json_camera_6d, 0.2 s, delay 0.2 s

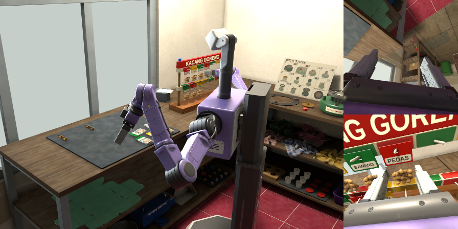R 274 -312 2439, -69 -10 72, 71 -25 66, 61. L -207 85 1363, -51 79 35, -6 37 -93, 94. Base. Camera 1621, 1 -93 -37
{"right": {"position": [0.274, -0.312, 2.439], "rotation": [-0.113, -0.964, -0.242, 0.714, -0.248, 0.655], "gripper": 0.061}, "left": {"position": [-0.207, 0.085, 1.363], "rotation": [0.858, 0.495, 0.140, -0.063, 0.370, -0.927], "gripper": 0.094}, "base": [0.000, 0.000, 0.000]}

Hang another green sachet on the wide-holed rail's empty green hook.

{"right": {"position": [0.259, -0.290, 2.357], "rotation": [-0.234, -0.964, -0.129, 0.704, -0.260, 0.661], "gripper": 0.061}, "left": {"position": [-0.206, 0.085, 1.363], "rotation": [0.857, 0.495, 0.140, -0.063, 0.371, -0.927], "gripper": 0.094}, "base": [0.000, 0.000, 0.000]}
